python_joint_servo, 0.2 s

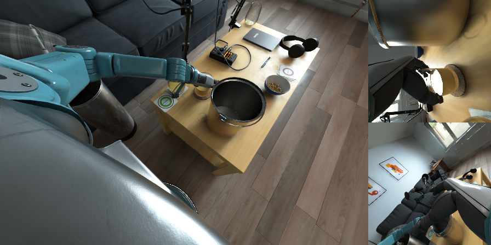R joints 53 44 10 120 -68 67 -119, 534 -191 460, -26 96 -4, 96 26 -3, 96, tips 15 -12 123, 21 106 124, 4 106 125. L joints 67 55 -63 110 22 -42 -5, 662 248 77, 54 32 -78, -51 86 0, 68, tips 15 -4 125, 22 -88 125, 4 -87 125. Torso joints 7. Camera 274 40 555, 32 27 -91, 65 -76 0
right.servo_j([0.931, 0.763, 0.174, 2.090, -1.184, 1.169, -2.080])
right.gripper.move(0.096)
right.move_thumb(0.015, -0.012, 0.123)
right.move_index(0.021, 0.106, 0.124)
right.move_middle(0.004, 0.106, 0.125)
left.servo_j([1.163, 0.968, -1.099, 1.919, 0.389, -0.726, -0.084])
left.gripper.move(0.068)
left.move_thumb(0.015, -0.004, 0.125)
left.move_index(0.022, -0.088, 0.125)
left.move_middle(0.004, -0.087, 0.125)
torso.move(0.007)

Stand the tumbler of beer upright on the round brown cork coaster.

right.servo_j([0.931, 0.764, 0.175, 2.090, -1.184, 1.169, -2.080])
left.servo_j([1.154, 0.958, -1.099, 1.904, 0.377, -0.716, -0.082])
left.gripper.move(0.053)
left.move_thumb(0.016, -0.041, 0.119)
left.move_index(0.021, -0.063, 0.123)
left.move_middle(0.004, -0.073, 0.123)
